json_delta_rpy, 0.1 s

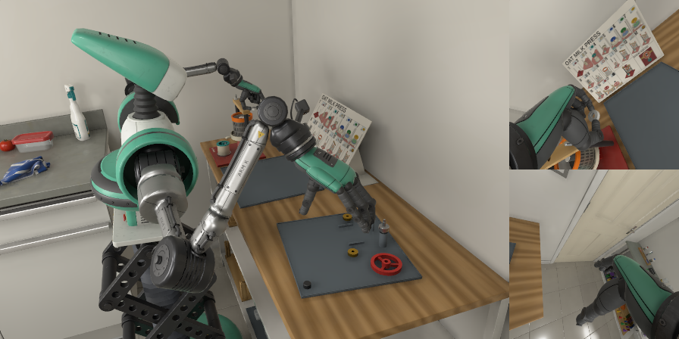R 334 -561 395, -1 0 -100, 77 -64 0, 96, tips 15 -12 123, 21 106 124, 4 106 125, -13 107 122, -28 104 102. L 462 467 264, 1 0 -100, -100 3 -1, 10, tips 17 -29 107, 18 -63 108, 6 -45 63, -10 -43 56, -22 -42 51. Base. Camera 50 -1147 816, 21 87 -44, 96 -27 -8

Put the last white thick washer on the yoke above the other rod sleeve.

{"left": {"position": {"x": -0.9, "y": 21.0, "z": 5.3}, "grip": 0.00}}
